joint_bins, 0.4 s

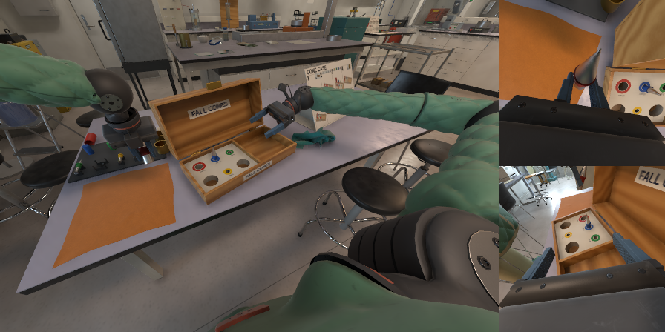R joints 107 85 -111 118 157 -56 -81, 607 -350 142, 3 93 -36, 100 -3 0, 110. L joints 129 30 -123 124 100 -63 85, 641 45 135, 23 0 -97, 0 -100 0, 28. Torso joints 450. Base. Head -29 43. Camera 132 -43 465, 64 -35 -68, -48 -88 0

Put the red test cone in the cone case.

128 128 128 128 128 128 129 255 137 92 129 148 63 130 211 1 127 128 128 128 128 128
